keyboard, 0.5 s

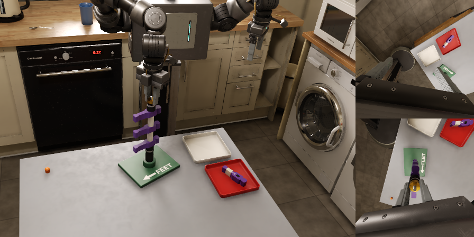R -43 721 1106, -1 100 0, 82 1 -57, 25. L 352 622 1345, 0 100 0, -44 0 -90, 110. Camera 1050, 4 58 81, 100 -7 0

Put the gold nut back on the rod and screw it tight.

R> f1 w1 e52 x25
